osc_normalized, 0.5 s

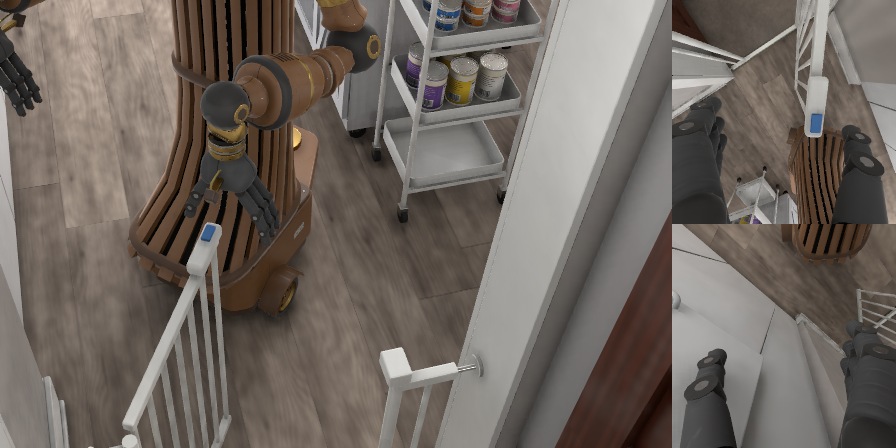R 348 -237 837, 0 0 -100, 0 100 0, 126, tips 0 -75 145, 23 74 147, 0 74 147, -23 74 147. L 409 342 858, 13 9 -99, 19 -98 -6, 126, tips 0 76 145, 23 -74 147, 0 -74 147, -23 -74 147. Camera 1265 957 2075, -59 -28 -76, -49 87 5

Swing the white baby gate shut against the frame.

[0.000, 0.000, 0.000, 0.000, 0.000, 0.000, -1.00, 0.000, 0.000, 0.000, 0.000, 0.000, 0.000, 0.000, 0.000, 0.000, 0.000, 0.000, 0.000, 0.135, -0.110, -0.165, 0.053, -0.079, 0.110, -1.00, 0.000, 0.000, 0.000, 0.000, 0.000, 0.000, 0.000, 0.000, 0.000, 0.000, 0.000, 0.000]
